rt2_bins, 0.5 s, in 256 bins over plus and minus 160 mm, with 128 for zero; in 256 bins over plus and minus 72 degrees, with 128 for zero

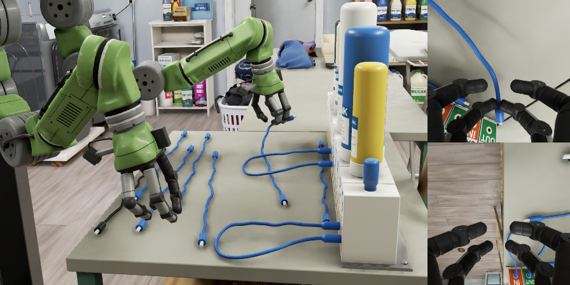R 478 -406 98, 30 0 -95, 0 100 0, 26, tips 18 -21 130, 18 21 130, -18 16 147, -18 -16 147. L 616 277 67, 20 16 -97, -63 78 0, 26, tips 18 21 131, 18 -21 130, -18 -8 145, -18 8 142. Base. Camera 709 -1188 463, -17 94 -29, 98 17 -4

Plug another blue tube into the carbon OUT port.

0 128 128 128 128 128 128 202 128 128 128 128 128 128 128 128 128 128 128 128 144 129 121 129 127 74 202 128 128 128 128 128 128 128 128 128 128 128 128 128 128 128
